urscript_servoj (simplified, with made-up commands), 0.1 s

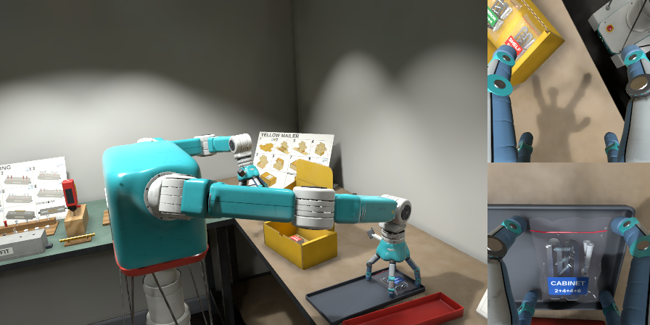R joints 74 54 -85 56 98 -72 61, 578 -407 835, 0 0 -100, 71 -70 0, 111, tips 0 -63 123, 62 0 123, 0 62 123, -62 0 123. L joints 71 49 -58 121 86 -80 94, 382 88 962, 5 -33 -94, -99 -17 1, 126, tips 0 73 123, 73 0 123, 0 -73 123, -73 0 123. Torso joints 426. Base. Camera -112 -1151 1461, 34 91 -26, 93 -37 -8
right: servoj([1.2987, 0.9407, -1.4834, 0.9790, 1.7150, -1.2637, 1.0561])
right: rq_move(30)
right: set_thumb([0.000, -0.063, 0.123])
right: set_index([0.062, 0.000, 0.123])
right: set_middle([0.000, 0.062, 0.123])
right: set_ring([-0.062, 0.000, 0.123])
left: servoj([1.2370, 0.8573, -1.0071, 2.1112, 1.5005, -1.3940, 1.6380])
left: rq_move(0)
left: set_thumb([0.000, 0.073, 0.123])
left: set_index([0.073, 0.000, 0.123])
left: set_middle([0.000, -0.073, 0.123])
left: set_ring([-0.073, 0.000, 0.123])
set_torso([0.426])
set_base([0.000, 0.000, 0.0000])

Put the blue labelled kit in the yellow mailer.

right: servoj([1.2950, 0.9380, -1.4835, 0.9752, 1.7159, -1.2603, 1.0534])
right: rq_move(29)
right: set_index([0.061, 0.000, 0.123])
right: set_middle([0.000, 0.063, 0.123])
left: servoj([1.2381, 0.8561, -1.0073, 2.1092, 1.5013, -1.3947, 1.6375])
